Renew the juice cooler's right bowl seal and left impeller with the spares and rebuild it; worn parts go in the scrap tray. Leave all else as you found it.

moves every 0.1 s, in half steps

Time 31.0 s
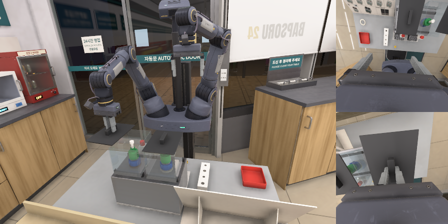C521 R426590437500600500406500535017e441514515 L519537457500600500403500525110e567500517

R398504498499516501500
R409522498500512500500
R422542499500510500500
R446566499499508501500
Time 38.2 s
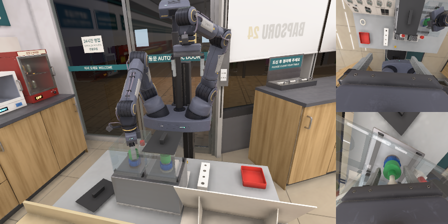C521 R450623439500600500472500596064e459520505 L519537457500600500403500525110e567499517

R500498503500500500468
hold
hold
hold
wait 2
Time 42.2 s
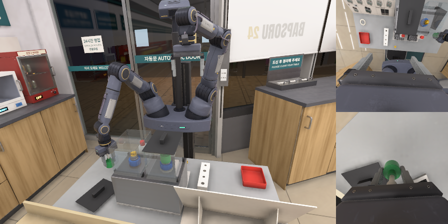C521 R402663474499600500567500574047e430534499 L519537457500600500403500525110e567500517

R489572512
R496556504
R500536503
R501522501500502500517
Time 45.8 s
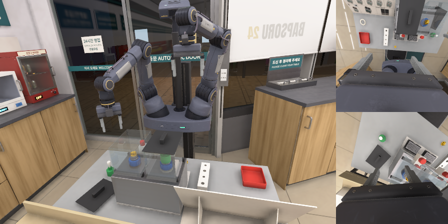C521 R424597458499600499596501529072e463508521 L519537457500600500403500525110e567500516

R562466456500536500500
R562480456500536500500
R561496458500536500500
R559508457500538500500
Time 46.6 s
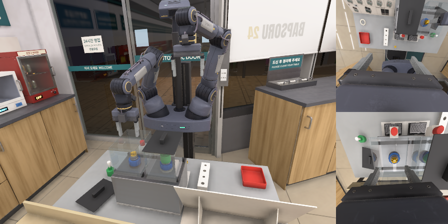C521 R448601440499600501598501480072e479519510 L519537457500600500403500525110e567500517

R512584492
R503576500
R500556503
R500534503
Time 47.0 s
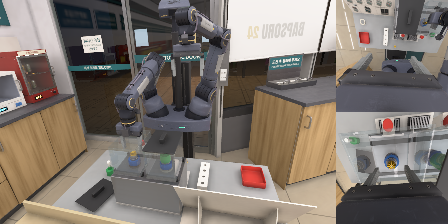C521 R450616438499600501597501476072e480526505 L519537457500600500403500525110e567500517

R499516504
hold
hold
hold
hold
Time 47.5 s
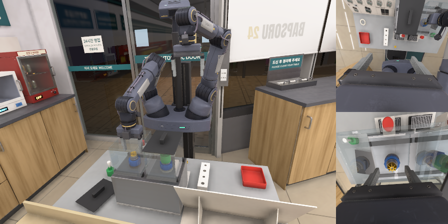C521 R449618439500600500597501476072e480526504 L519537457500600500403500525110e567500517

R500516503
R500534503
R500552503
R499556501
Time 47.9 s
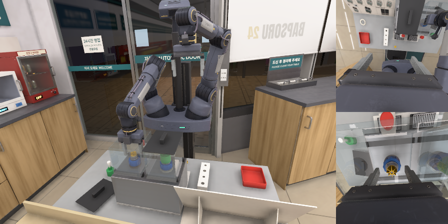C521 R450626438499600501597501476072e480529502 L519537457500600500403500525110e567500517

R500548503
R499530504
R500512503
hold
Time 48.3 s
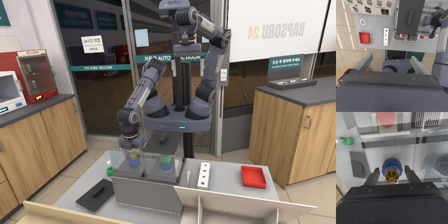C521 R449632439500600501597501476072e480532500 L519537457500600500403500525110e567500517

hold
R500500503499500501470
hold
hold
hold
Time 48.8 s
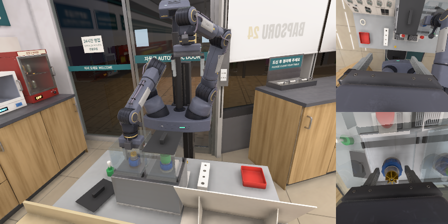C521 R449632439499600500597501476072e481532500 L519537457500600500403500525110e567500517

hold
hold
hold
hold
R499500501500456500500
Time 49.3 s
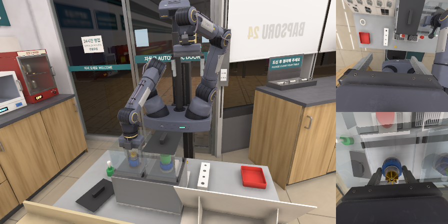C521 R449632439499600500597501476058e481532500 L519537457500600500403500525110e567500517

R499500501501412499500
R499498501501390499500
R499498501501392499500
R499498501501392499500
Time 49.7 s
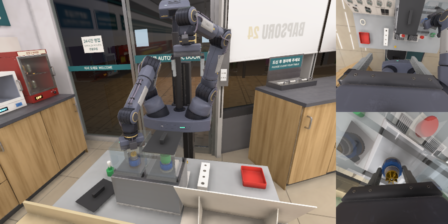C521 R450632439499600500589501546058e473528501 L519537457500600500403500525110e567500517

R499498501501392499500
R499498501501390499500e461500492
R499498501501390499500
R499498501501392499500
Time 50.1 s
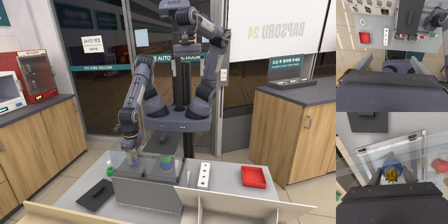C521 R450632439499600499530501595058e466525501 L519537457500600500403500525110e567499517

R499498501501390499500
R499500501503392500500
R499500501503392500500
R499500501503392500500
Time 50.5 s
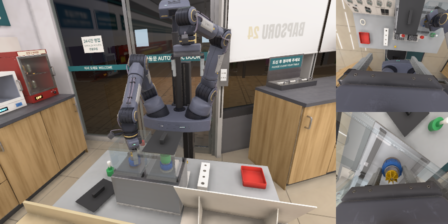C521 R450632439500600499452501588058e457524502 L519537457500600500403500525110e567499517

R497500500501392501500
R497500500501392501500
R497500500501392501500
R497500500500390503500
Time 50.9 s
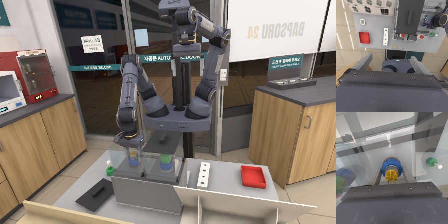C521 R450632439501600500404501526058e448524502 L519537457500600500403500525110e567499517

R497500500500392503500
R499500501500390503500
R499500501500392503500
R499500501500392503500
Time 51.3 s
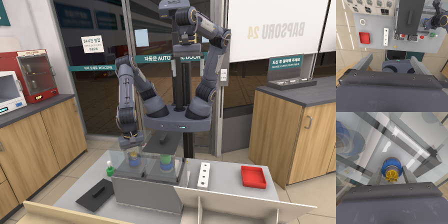C521 R449631439500600500414500449058e441525502 L519537457500600500403500525110e567499517

R499500501499392501500
R499500501499390501500
R499500501499390501500
R499500501499390501500
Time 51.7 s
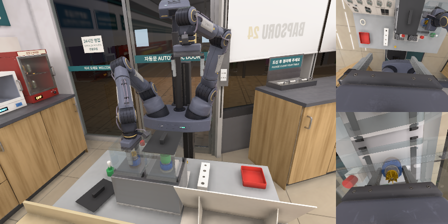C521 R449631439500600501476500403058e434528503 L519537457500600500403500525110e567499517

R499500501500392500500
R499500501500390500500
R499500501500392500500
R499500501500390500500
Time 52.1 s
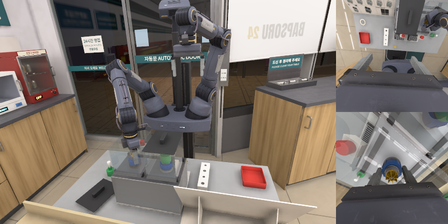C521 R449631439499600500554501416058e427531503 L519537457500600500403500525110e567499517

R499500501500392500500
R499500501500390500500
R499500501500400500511
R499500501500436500500
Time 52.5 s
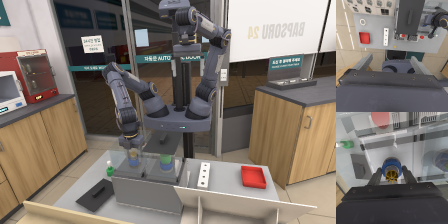C521 R450631438500600500598500478058e422534503 L519537457500600500403500525110e567499517

R499500501500476500500
R502500504
hold
hold
hold
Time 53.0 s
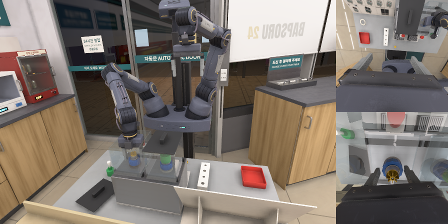C521 R449631438500600500599500488069e421535503 L519537457500600500403500525110e567499517

R502500504500546500500
R502500504500590500500
R501500501500606500500
R501500501499606501500
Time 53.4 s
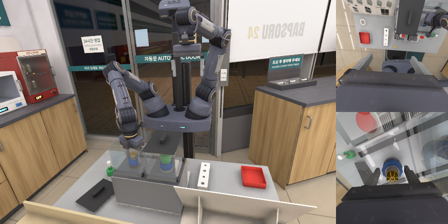C521 R449631439500600500580500440069e425532503 L519537457500600500403500525110e567499517

R500498503499608501500
R500498503500608500500
R500500503499610499500
R500500503500610500500
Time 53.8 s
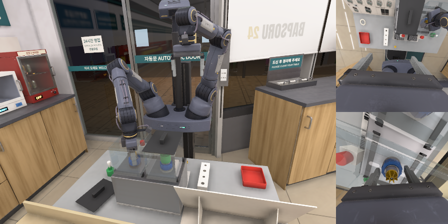C521 R449631438500600500513500401069e431529503 L519537457500600500403500525110e567499517

R500500503500608500500
R501500501499608501500
R500500503499608501500
R500500503500608500500
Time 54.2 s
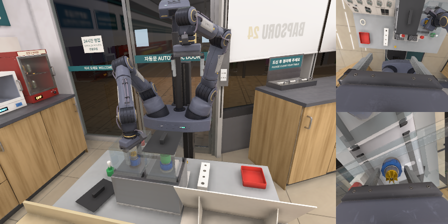C521 R449631438499600500438499422069e438526503 L519537457500600500403500525110e567499517

R500500503499608499500
R501500501500608500500
R500500503500606500500
R500500503500610500500e543504488
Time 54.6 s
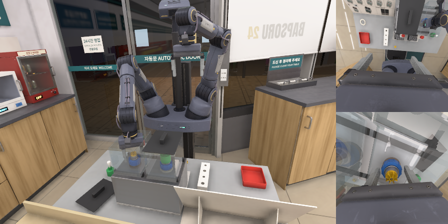C521 R449631438500600500400500490069e445525502 L519537457500600500403500525110e567499517

R500500503499608501500
R501498501499606501500
R500500503499606499500
R500500503499608499500
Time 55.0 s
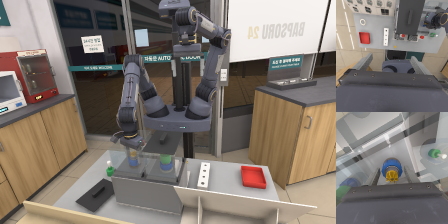C521 R449631438500600500423500564069e453524502 L519537457500600500403500525110e567499517

R500500503500608500500
R502500504500608500500
R500500503500610500500
R500500503499608501500
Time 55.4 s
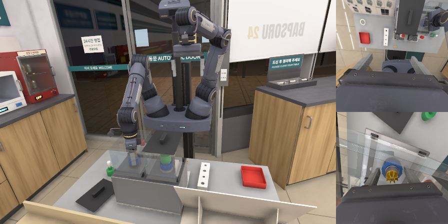C521 R449631439500600500493500600069e461524501 L519537457500600500403500525110e567499517

R500500503499606501500
R500500503499608499500
R500500503499610499500
R500500503500610500500
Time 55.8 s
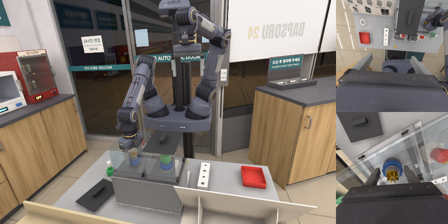C521 R449631438500600500567500574069e469526501 L519537457500600500403500525110e567499517

R500500503500606500500
R500500503499606501500
R500500503499610501500
R500500503500602500500
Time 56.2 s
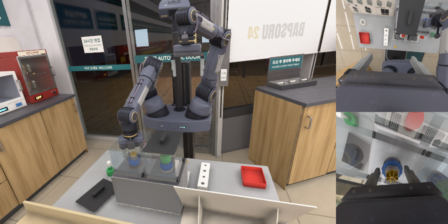C521 R449631438499600500600501505069e478530500 L519537457500600500403500525110e567499517

R500500503500566500500
hold
hold
R500500503500500500473
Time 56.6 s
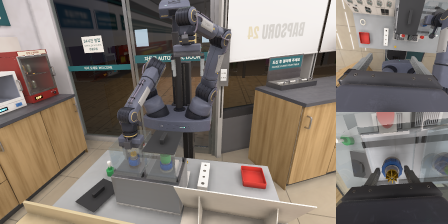C521 R449631438499600500597501476069e480531500 L519537457500600500403500525110e567499517

hold
hold
hold
hold
hold
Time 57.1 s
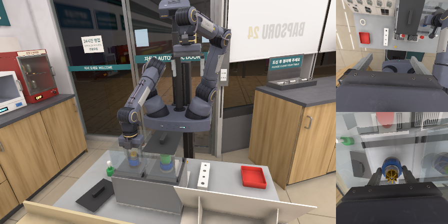C521 R449631438499600500597501476058e480531500 L519537457500600500403500525110e567499517

hold
hold
R500500503500454500500
R500500503500410500500
R500500503500394500500
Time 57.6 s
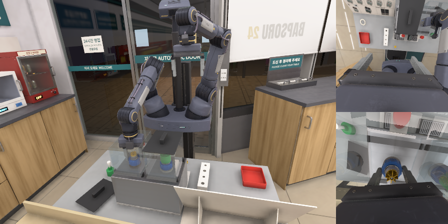C521 R449631438499600500600501507058e477530500 L519537457500600500403500525110e567499517

R499500504500392500500
R497500503500392500500
R497500503500390500500
R497500503500390500500e463502493
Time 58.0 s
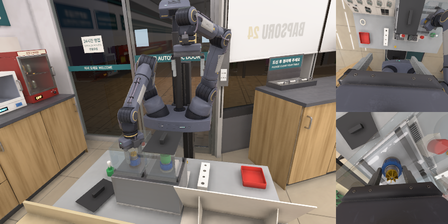C521 R450631438499600500564501577058e469526501 L519537457500600500403500525110e567499517

R497500503501394501500
R497500503501392501500
R497500503501392501500
R496500502501394501500
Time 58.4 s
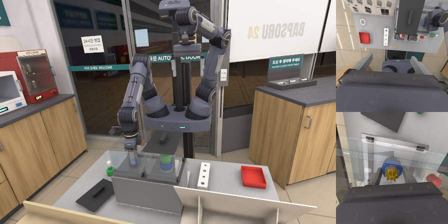C521 R450631439499600499489500599058e461524502 L519537457500600500403500525110e567500516

R496500502503392500500
R497500500501390501500
R497500500501392501500
R497500500501394501500
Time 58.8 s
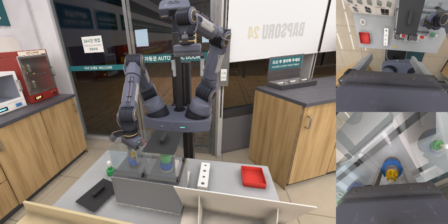C521 R450631439500600500422500562058e453523502 L519537457500600500403500525110e567500516

R497500500501392501500
R497500500500390503500
R497500500500390503500
R497500500500390503500
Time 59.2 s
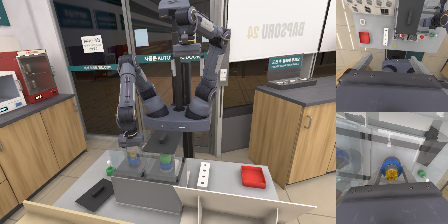C521 R450631439500600500401500487057e444524503 L519537457500600500403500525110e567500516

R499500499499390501500
R499500499499390501500
R500500500499390501500
R500500500499392501500
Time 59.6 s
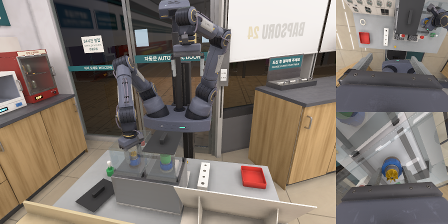C521 R449630439500600501441500419057e437526503 L519537457500600500403500525110e567500516

R500500500499392501500
R500500500499394501500
R500500500500394500500
R501500501500392500500
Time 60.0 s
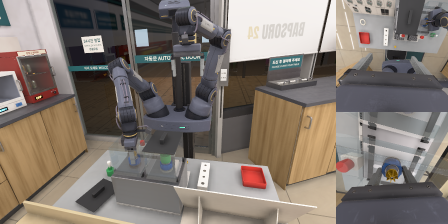C521 R449630439500600501516501401057e431529503 L519537457500600500403500525110e567500517

R500500503500392500500
R500500503500390500500
R500500503500392500500
R500500503500390500500
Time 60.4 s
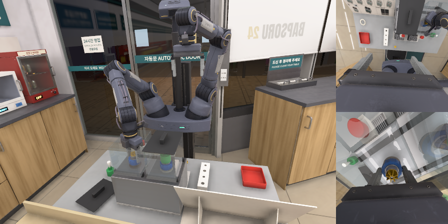C521 R449630438499600500582500443057e425532503 L519537457500600500403500525110e567500517

R500500503500400500511
R500500503500436500500
R499500504500476500500
hold
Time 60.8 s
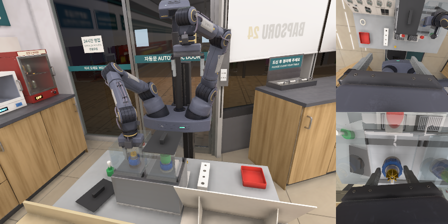C521 R449630438499600500599501488069e421534503 L519537457500600500403500525110e567500517

hold
hold
R501500501500544500500
R501500501500590500500
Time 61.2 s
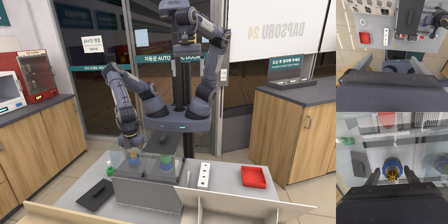C521 R449630438499600500594500467068e422534503 L519537457500600500403500525110e567500517

R501500501500608500500
R500500503500608500500
R500500503499608501500
R500500503499608501500
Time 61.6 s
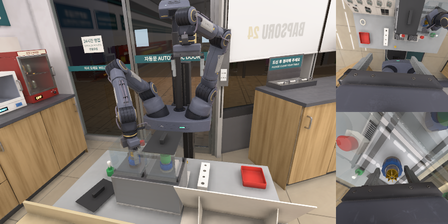C521 R449630439499600500543500410068e428530503 L519537457500600500403500525110e567500517

R501500501500608500500
R501500501499610499500
R500500503499610501500
R500498503499610501500
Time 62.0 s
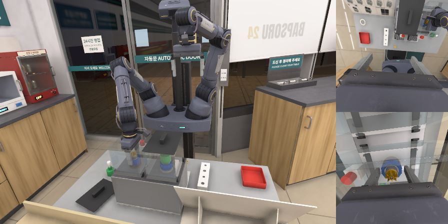C521 R449630438499600500465500406068e434527503 L519537457500600500403500525110e567500517

R500498503500610500500
R500500503499608499500
R500500503499608499500
R502500504500608500500
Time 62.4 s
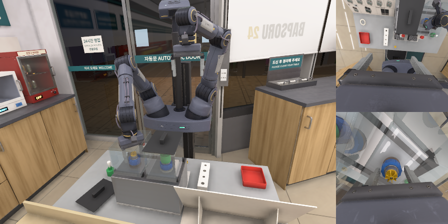C521 R449630438500600500408500461068e441525503 L519537457500600500403500525110e567500517

R502500504500608500500
R501500501500608500500
R500500503500608500500e542506487
R500500503500608500500
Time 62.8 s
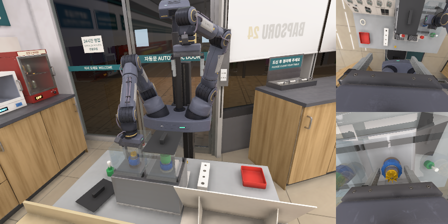C521 R449630439500600500408500539068e449524502 L519537457500600500403500525110e567500517

R500500503499610501500
R500500503499608501500
R500500503500608500500
R500500503499610499500
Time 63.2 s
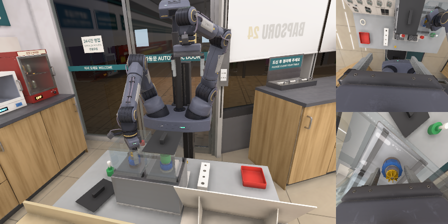C521 R449630438500600500464499593068e457524502 L519537457500600500403500525110e567500517

R500500503497608500500
R500500503499606501500
R500500503500610500500
R500500503500608500500
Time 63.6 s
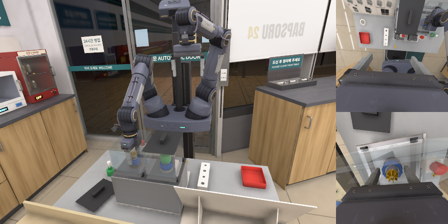C521 R449630439499600500541500591068e465525502 L519537457500600500403500525110e567500517

R500500503499610499500
R501500501499608499500
R500500503500606500500
R500500503500610500500
